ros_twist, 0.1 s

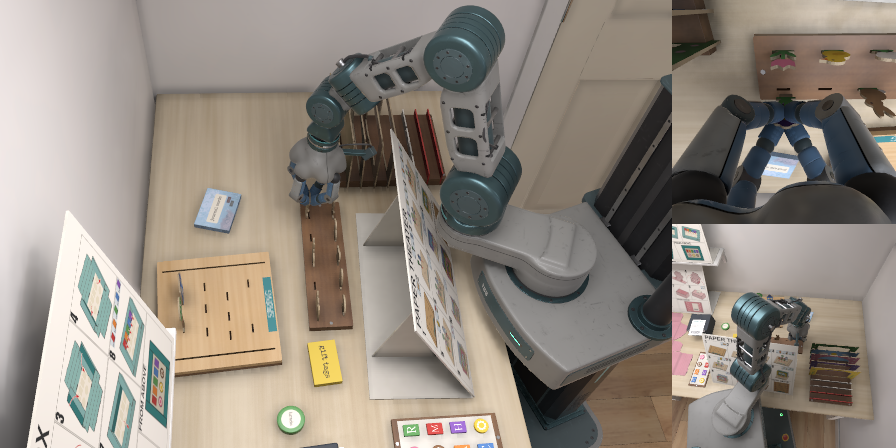R 391 -347 884, 10 -3 -99, 89 45 8, 5, tips 0 -11 157, 12 0 157, 0 13 157, -13 0 157. Base. Camera 776 471 2017, -29 -52 -80, -91 40 7

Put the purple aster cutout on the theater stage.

twist: {linear: {x: 0.109, y: 0.073, z: 0.043}, angular: {x: 0.00, y: 0.00, z: 0.00}}
gripper: {position: 0.000}
thumb: {thumb_x: 0.000, thumb_y: 0.000, thumb_z: 0.000}
index: {index_x: -0.007, index_y: 0.000, index_z: -0.009}
middle: {middle_x: 0.000, middle_y: 0.000, middle_z: 0.000}
ring: {ring_x: 0.000, ring_y: 0.000, ring_z: 0.000}
cmd_vel: {linear: {x: 0.000, y: 0.000}, angular: {z: 0.00}}
